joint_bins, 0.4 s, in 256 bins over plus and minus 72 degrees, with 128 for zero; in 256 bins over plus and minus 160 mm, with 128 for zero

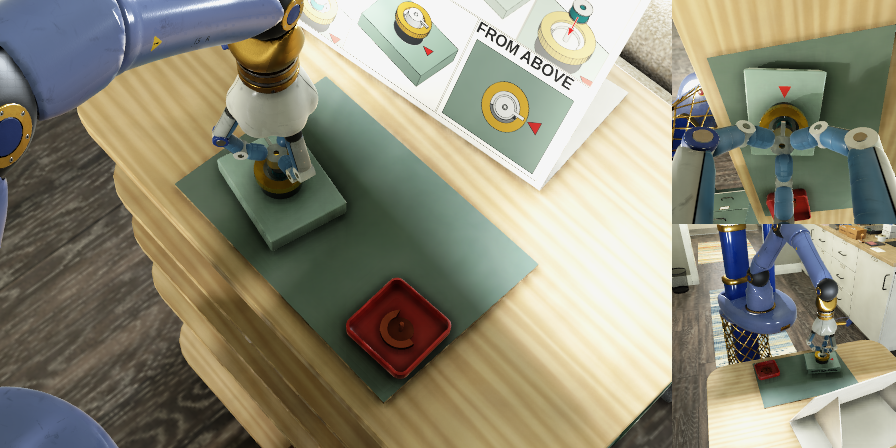R joints -5 33 -11 92 8 55 51, 559 -30 81, 1 0 -100, 50 -87 0, 18, tips 0 -19 133, 14 8 132, -15 8 132. Torso joints 485. Base. Camera 84 -344 933, 44 22 -87, 45 -89 0

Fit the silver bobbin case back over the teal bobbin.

129 129 129 129 128 126 126 6 128 128 128 128 128 128 128 128 128 128 128 128 128
